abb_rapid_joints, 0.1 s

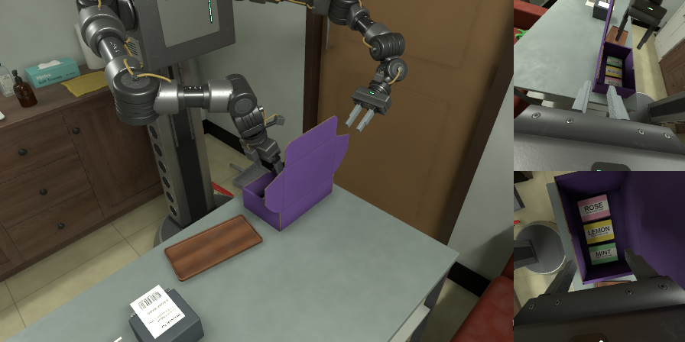R joints 74 20 -91 88 -65 -11 62, 540 -64 928, 8 29 -95, 100 2 9, 88. L joints 78 35 -101 58 -39 50 39, 638 211 998, 0 -82 -57, -100 -1 1, 30. Torso joints 847. Base. Camera 1193 -676 1609, -60 52 -61, 68 73 -5
T_ROB_R: MoveAbsJ [74.5,19.7,-91.3,88.0,-65.1,-11.4,61.8], vmax, fine, tool0;
T_ROB_R: g_MoveTo 88.4;
T_ROB_L: MoveAbsJ [78.3,35.4,-100.6,57.9,-39.3,49.8,39.2], vmax, fine, tool0;
T_ROB_L: g_MoveTo 30.1;
Set_torso [846.8];
Set_base [0.0,0.0,0.0];

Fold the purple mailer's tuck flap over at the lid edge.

T_ROB_R: MoveAbsJ [78.5,19.4,-88.7,92.1,-66.5,-9.0,66.3], vmax, fine, tool0;
T_ROB_R: g_MoveTo 48.4;
T_ROB_L: MoveAbsJ [77.9,32.9,-101.8,53.6,-39.2,53.1,39.0], vmax, fine, tool0;
